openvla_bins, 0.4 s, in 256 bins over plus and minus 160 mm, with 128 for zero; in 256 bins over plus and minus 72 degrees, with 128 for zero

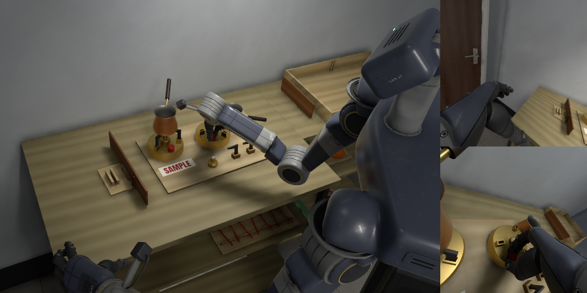R -28 -38 1526, -9 74 67, 26 -63 73, 13, tips 17 32 123, 23 58 124, 6 63 124, -11 43 56, -22 42 51. L -251 220 902, -9 -6 99, 95 28 10, 96, tips 15 12 123, 21 -106 124, 4 -106 125, -13 -107 122, -28 -104 102. Base. Camera 1052, 8 -74 -67

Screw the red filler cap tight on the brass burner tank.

129 123 124 129 110 112 48 123 118 130 129 132 129 128 135 130 128 128 128 128 128 128 128 128 128 128 128 128 255 128 128 128 128 128 128 128 128 128 128 128 128 128 128 128 128 128 128
